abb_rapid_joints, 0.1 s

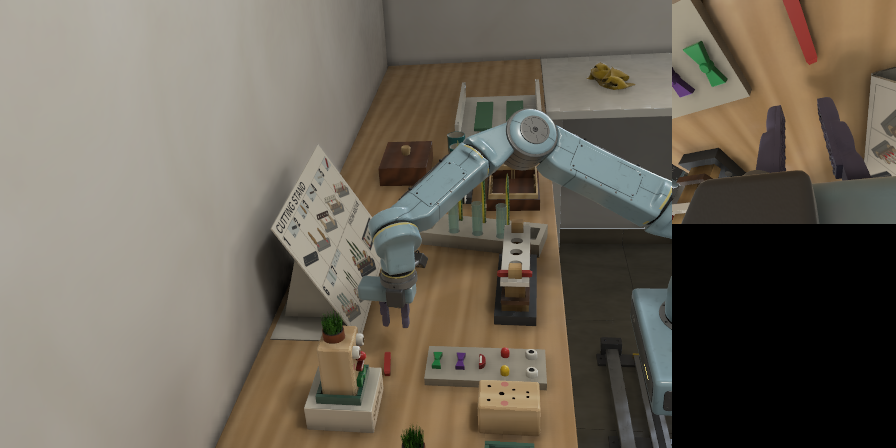R joints 10 56 53 77 -70 83 -61, 643 173 81, -1 -1 -100, 99 -11 0, 27. Torso joints 496. Camera 439 1421 959, 22 -86 -46, -98 -19 -11
MoveAbsJ [10.4,56.2,53.5,77.1,-69.6,82.6,-60.6], vmax, fine, tool0;
g_MoveTo 26.9;
Set_torso [495.9];

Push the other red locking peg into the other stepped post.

MoveAbsJ [7.9,60.1,52.4,72.4,-71.4,82.3,-70.0], vmax, fine, tool0;
